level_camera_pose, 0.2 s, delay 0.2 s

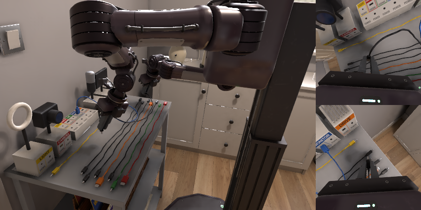R -48 490 1122, -28 91 31, 75 0 67, 11. L -187 459 707, -42 91 0, 61 28 74, 11. Base. Camera 567, 2 45 89, 100 -5 0
R488623530472591531575500567011 L453615427458591500561528574011 B500500500

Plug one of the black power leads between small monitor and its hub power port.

R475622526462591518544500590000 L443611455440579514537511592000
